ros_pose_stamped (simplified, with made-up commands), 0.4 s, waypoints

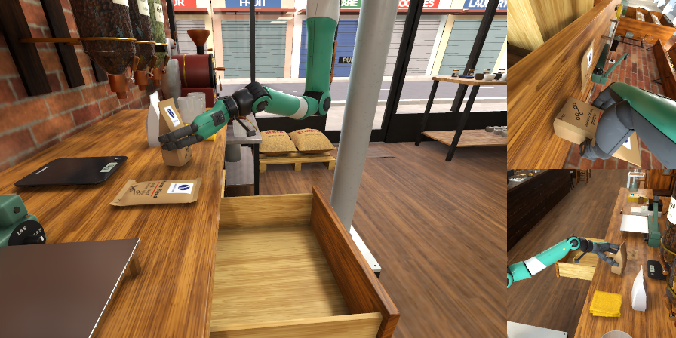R 560 275 963, 90 -28 -34, 30 96 0, 69, tips 22 15 154, 30 104 155, 6 105 154. Camera 383 953 1182, -7 -90 -44, -100 8 -1
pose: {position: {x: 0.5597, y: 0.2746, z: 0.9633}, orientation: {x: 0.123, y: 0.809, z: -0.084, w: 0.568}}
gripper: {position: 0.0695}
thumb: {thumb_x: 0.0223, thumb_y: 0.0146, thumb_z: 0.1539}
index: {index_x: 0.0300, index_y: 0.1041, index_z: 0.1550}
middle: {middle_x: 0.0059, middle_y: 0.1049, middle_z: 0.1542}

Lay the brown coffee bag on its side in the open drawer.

pose: {position: {x: 0.5194, y: 0.3054, z: 1.0087}, orientation: {x: 0.109, y: 0.860, z: -0.079, w: 0.493}}
gripper: {position: 0.0575}
thumb: {thumb_x: 0.0219, thumb_y: 0.0222, thumb_z: 0.1536}
index: {index_x: 0.0292, index_y: 0.0966, index_z: 0.1549}
middle: {middle_x: 0.0060, middle_y: 0.1024, middle_z: 0.1537}
